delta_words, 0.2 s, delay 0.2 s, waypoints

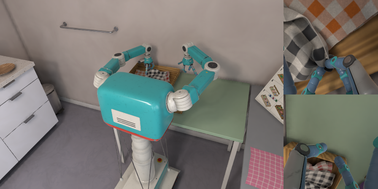R 276 939 1436, 3 99 13, -81 10 -58, 22, tips 0 -18 123, 96 0 109, 0 18 123, -96 0 109. L -26 1045 1675, 3 100 7, -97 1 26, 0, tips 0 -4 115, 99 0 106, 0 -16 118, -21 0 123. Base. Camera 1095, -6 62 78, 100 9 0

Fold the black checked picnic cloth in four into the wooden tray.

R close 1i500500500m500500500r500500500 L right 6 up 12 near 7t500491492i499500501m500512495r500500500 B499500499
